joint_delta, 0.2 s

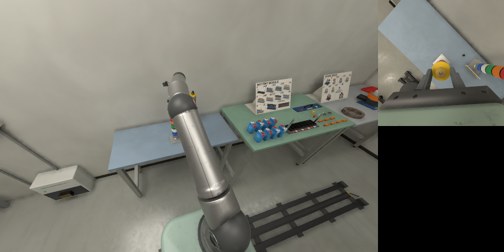R joints -13 51 -30 59 39 69 113, 745 41 1072, 19 22 -96, 76 -65 0, 44. Torso joints 574. Base. Camera 12 128 1590, 70 -20 -69, -27 -96 0

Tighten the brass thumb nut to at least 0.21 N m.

R499543485412453580514500 B500500500
